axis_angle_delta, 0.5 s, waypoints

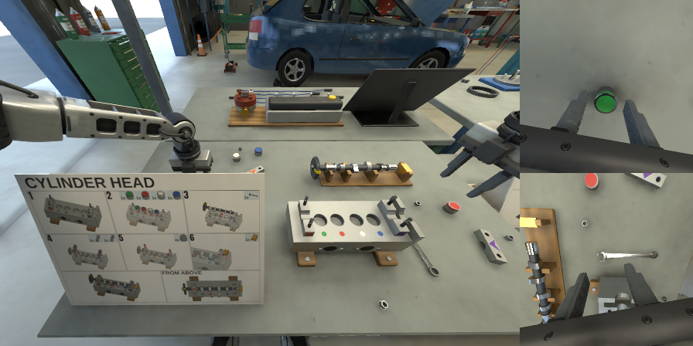R 369 -450 182, 0 0 -100, -97 -26 0, 50. L 498 202 31, 0 0 -100, 1 -100 0, 50. Base. Head 0 47. Camera 120 0 479, 68 0 -73, 0 -100 0

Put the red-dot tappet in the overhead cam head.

right position: 0.0 0.0 0.0
left position: 0.0 0.0 0.5; gripper: 2.0
base: 0.0 0.0 0.0
